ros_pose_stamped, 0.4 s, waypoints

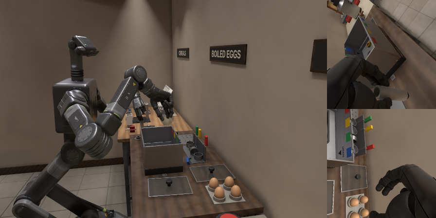R 430 -317 1093, 31 -29 -90, 68 73 -1, 37, tips 15 21 124, 24 73 126, 7 73 125, -10 40 66, -21 39 60. L 344 241 931, 31 -1 -95, 4 100 1, 17, tips 15 -29 124, 24 -61 126, 6 -62 125, -10 -41 57, -21 -41 52. Base. Camera 289 -1274 1368, 13 96 -24, 99 -14 -2
right_pose: {position: {x: 0.4299, y: -0.3170, z: 1.0926}, orientation: {x: 0.355, y: 0.909, z: -0.083, w: 0.202}}
right_gripper: {position: 0.0367}
right_thumb: {thumb_x: 0.0151, thumb_y: 0.0209, thumb_z: 0.1244}
right_index: {index_x: 0.0238, index_y: 0.0729, index_z: 0.1256}
right_middle: {middle_x: 0.0065, middle_y: 0.0725, middle_z: 0.1253}
right_ring: {ring_x: -0.0102, ring_y: 0.0400, ring_z: 0.0662}
right_little: {little_x: -0.0215, little_y: 0.0391, little_z: 0.0596}
left_pose: {position: {x: 0.3435, y: 0.2406, z: 0.9315}, orientation: {x: 0.022, y: 0.988, z: 0.000, w: 0.155}}
left_gripper: {position: 0.0172}
left_thumb: {thumb_x: 0.0151, thumb_y: -0.0290, thumb_z: 0.1243}
left_index: {index_x: 0.0240, index_y: -0.0609, index_z: 0.1258}
left_middle: {middle_x: 0.0062, middle_y: -0.0615, middle_z: 0.1251}
left_ring: {ring_x: -0.0097, ring_y: -0.0410, ring_z: 0.0572}
left_little: {little_x: -0.0215, little_y: -0.0410, little_z: 0.0518}
base: {forward: 0.0000, left: 0.0000, turn_left: 0.000}

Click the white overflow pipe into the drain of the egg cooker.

right_pose: {position: {x: 0.4302, y: -0.3171, z: 1.0926}, orientation: {x: 0.354, y: 0.909, z: -0.083, w: 0.201}}
right_gripper: {position: 0.0364}
right_thumb: {thumb_x: 0.0152, thumb_y: 0.0211, thumb_z: 0.1244}
right_index: {index_x: 0.0237, index_y: 0.0723, index_z: 0.1256}
right_middle: {middle_x: 0.0066, middle_y: 0.0730, middle_z: 0.1254}
right_ring: {ring_x: -0.0104, ring_y: 0.0399, ring_z: 0.0667}
right_little: {little_x: -0.0212, little_y: 0.0391, little_z: 0.0594}
left_pose: {position: {x: 0.3694, y: 0.1516, z: 0.9901}, orientation: {x: 0.106, y: 0.982, z: -0.018, w: 0.155}}
left_gripper: {position: 0.0023}
left_thumb: {thumb_x: 0.0161, thumb_y: -0.0409, thumb_z: 0.1213}
left_index: {index_x: 0.0228, index_y: -0.0538, index_z: 0.1237}
left_middle: {middle_x: 0.0062, middle_y: -0.0569, middle_z: 0.1235}
left_ring: {ring_x: -0.0106, ring_y: -0.0423, ring_z: 0.0560}
left_little: {little_x: -0.0215, little_y: -0.0419, little_z: 0.0509}
base: {forward: 0.0000, left: 0.0001, turn_left: 0.000}
